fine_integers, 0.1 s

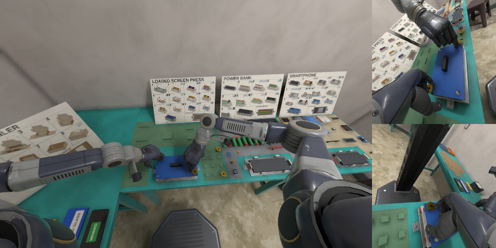R 353 -72 77, 0 1 -100, -77 64 1, 27, tips 15 21 125, 13 82 126, 7 44 74, -10 41 66, -21 39 60. L 379 121 77, 0 -1 -100, -57 82 -1, 26, tips 15 -21 124, 15 -80 126, 6 -44 74, -10 -40 66, -21 -39 59. Base. Camera 112 -5 667, 65 -6 -76, -8 -100 0
35323,-7159,7723,13350,-28438,-109,2706,1502,2097,12477,1298,8241,12595,659,4366,7395,-998,4052,6561,-2142,3927,5966,37939,12077,7651,9445,-29962,146,2582,1496,-2122,12424,1473,-8021,12561,577,-4387,7442,-982,-4026,6606,-2104,-3928,5938,0,0,0

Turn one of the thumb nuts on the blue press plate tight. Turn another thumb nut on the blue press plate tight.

35920,-8285,7782,13347,-28463,-82,2238,1506,2105,12479,1498,7241,12495,657,4367,7405,-1001,4027,6528,-2116,3938,5971,37531,13361,7610,9472,-29949,63,2056,1510,-2096,12428,1473,-6921,12461,572,-4386,7451,-987,-4022,6563,-2158,-3930,5952,-15,-29,1
